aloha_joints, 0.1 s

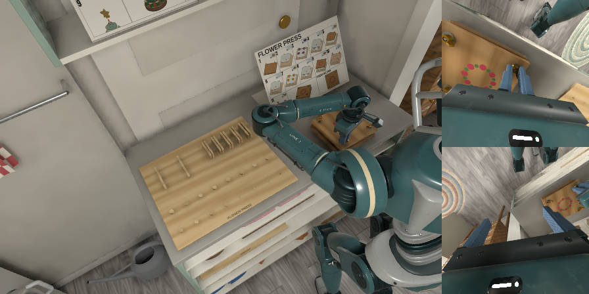R joints 156 51 -111 117 -41 101 -117, 286 -205 322, 0 0 -100, 0 100 0, 110. L joints 91 33 -89 125 -88 91 -55, 330 82 74, -1 -1 -100, -55 84 0, 13. Torso joints 345. Base. Camera -301 538 980, 62 0 -79, -15 -98 -12
[1.590, 0.584, -1.546, 2.182, -1.531, 1.584, -0.961, 0.12, 2.714, 0.895, -1.943, 2.046, -0.716, 1.766, -2.040, 1.00, 0.345, 0.000, 0.000, 0.000]

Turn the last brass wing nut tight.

[1.590, 0.583, -1.546, 2.183, -1.532, 1.584, -0.978, 0.08, 2.714, 0.895, -1.943, 2.046, -0.717, 1.766, -2.040, 1.00, 0.345, 0.000, 0.000, 0.000]
